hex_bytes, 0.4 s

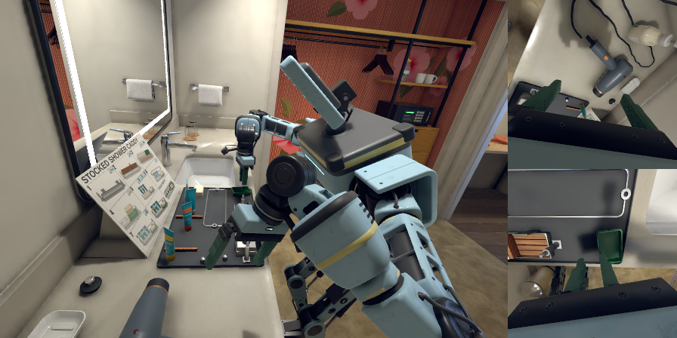R -7 470 911, 1 100 -3, -32 3 95, 26. L -4 359 350, -41 91 -6, -78 -38 -49, 110. Base. Camera 567, 3 41 91, 100 -8 0

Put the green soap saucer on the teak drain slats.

7E28869617C97EF8ABC2B800800800800800800000800800800
